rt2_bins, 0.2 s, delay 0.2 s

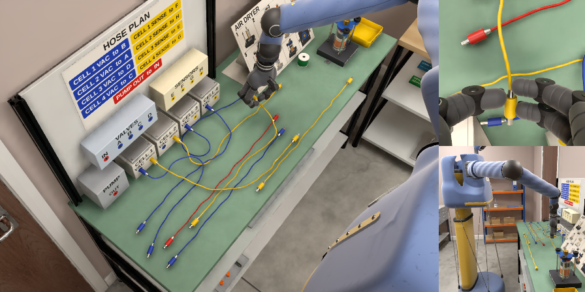R 741 -381 66, 3 10 -99, 28 95 11, 7, tips 0 -18 158, 15 8 160, -15 15 160. Base. Camera 115 464 1319, 39 -40 -83, -72 -70 0

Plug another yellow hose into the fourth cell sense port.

0 151 148 120 131 127 158 255 128 128 128 128 128 128 128 128 128 128 128 128
